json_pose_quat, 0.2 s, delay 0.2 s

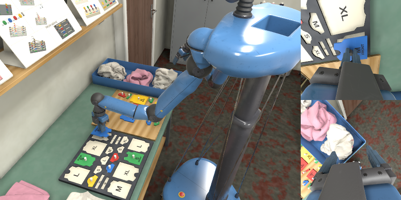R 517 -308 227, 41 -9 -91, -21 -98 0, 94. L 525 446 66, 0 0 -100, 100 1 0, 11. Base. Camera -355 1058 1105, 51 -60 -62, -75 -66 2
{"right": {"position": [0.517, -0.308, 0.227], "rotation": [0.022, 0.971, -0.102, 0.215], "gripper": 0.094}, "left": {"position": [0.525, 0.446, 0.066], "rotation": [0.001, -0.702, -0.712, 0.002], "gripper": 0.011}, "base": [0.000, 0.000, 0.000]}

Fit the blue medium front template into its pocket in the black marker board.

{"left": {"position": [0.524, 0.447, 0.064], "rotation": [0.004, -0.691, -0.723, -0.001], "gripper": 0.000}}
